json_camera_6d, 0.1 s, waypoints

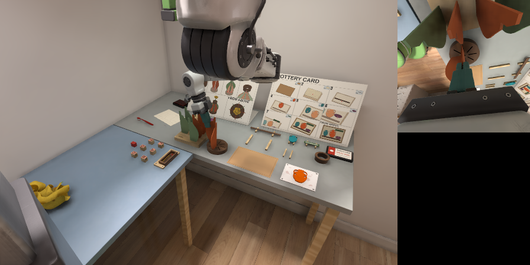R 45 -38 1011, 32 88 36, 54 -48 69, 2. Base. Camera 1452, -4 -83 -55
{"arm": {"position": [0.045, -0.038, 1.011], "rotation": [-0.780, 0.033, 0.625, 0.536, -0.482, 0.693], "gripper": 0.002}, "base": [0.000, 0.000, 0.000]}

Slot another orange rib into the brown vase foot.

{"arm": {"position": [0.047, -0.037, 1.013], "rotation": [-0.777, 0.031, 0.628, 0.539, -0.483, 0.690], "gripper": 0.000}, "base": [0.000, 0.000, 0.000]}
